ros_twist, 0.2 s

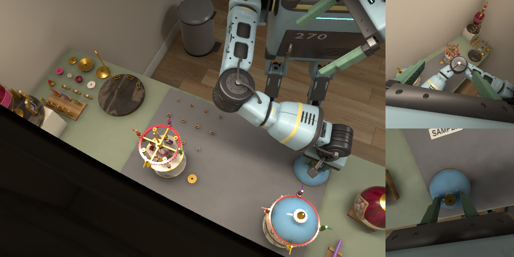R 454 12 74, 0 0 -100, -33 -94 0, 46. L 397 -126 587, 26 -72 -64, -94 -34 0, 110. Base. Camera 791 -258 1051, -39 -14 -91, -14 99 -9

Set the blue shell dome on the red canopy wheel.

right_twist: {linear: {x: 0.000, y: 0.000, z: 0.000}, angular: {x: -0.03, y: -0.03, z: 0.00}}
right_gripper: {position: 0.018}
left_twist: {linear: {x: 0.000, y: 0.000, z: 0.000}, angular: {x: 0.00, y: 0.00, z: 0.00}}
left_gripper: {position: 0.110}
cmd_vel: {linear: {x: 0.000, y: 0.000}, angular: {z: 0.00}}
